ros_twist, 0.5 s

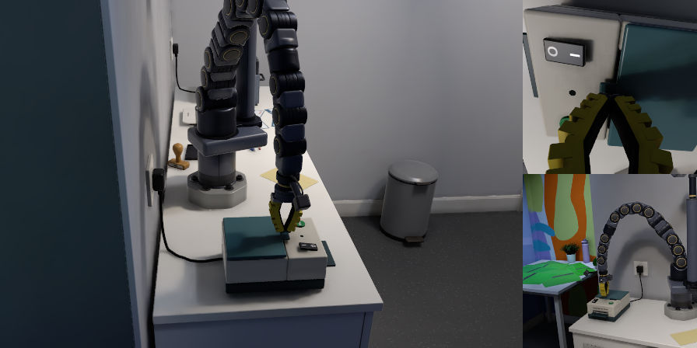R 376 -15 122, 0 0 -100, -36 -93 0, 0. Camera 1116 -487 661, -78 44 -44, 47 88 3

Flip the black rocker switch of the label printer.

twist: {linear: {x: 0.078, y: 0.018, z: -0.031}, angular: {x: 0.00, y: 0.00, z: 0.00}}
gripper: {position: 0.000}
